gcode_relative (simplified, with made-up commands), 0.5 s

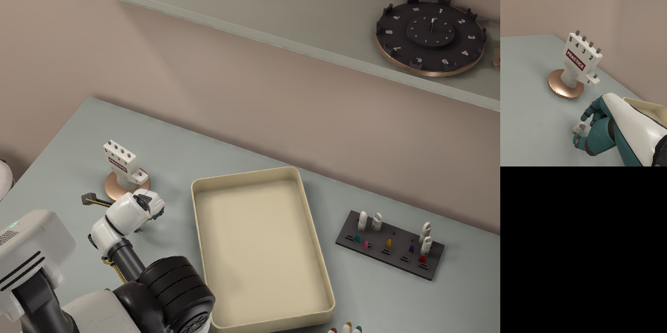R 487 -335 860, 12 9 -99, 61 -79 0, 16, tips 15 24 125, 15 69 126, 7 43 74, -10 41 66, -22 39 59. Base. Camera -482 25 2290, 51 -37 -78, -59 -81 -1

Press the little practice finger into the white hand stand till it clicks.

G91 G1 X-2.8 Y-1.3 Z-1.2 A16.8 B-20.3 C-2.1 S16.5
